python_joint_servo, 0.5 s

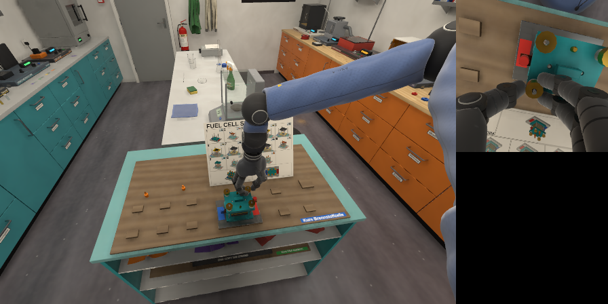R joints 104 33 -115 124 -70 -1 75, 608 -122 128, 1 0 -100, -24 97 -1, 15, tips 0 -20 177, 15 17 178, -15 19 178. Torso joints 772. Base. Head -4 42. Camera 140 -11 754, 74 -4 -67, -6 -100 0
arm.servo_j([1.813, 0.579, -2.006, 2.162, -1.216, -0.011, 1.303])
arm.gripper.move(0.015)
arm.move_thumb(0.000, -0.020, 0.177)
arm.move_index(0.015, 0.017, 0.178)
arm.move_middle(-0.015, 0.019, 0.178)
torso.move(0.772)
base.move(0.000, 0.000, 0.000)
head.move(-0.063, 0.733)

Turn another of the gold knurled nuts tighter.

arm.servo_j([1.876, 0.575, -2.017, 2.175, -1.207, 0.043, 0.755])
arm.gripper.move(0.020)
arm.move_thumb(0.000, -0.023, 0.176)
arm.move_index(0.015, 0.020, 0.176)
arm.move_middle(-0.015, 0.021, 0.177)
head.move(-0.066, 0.733)
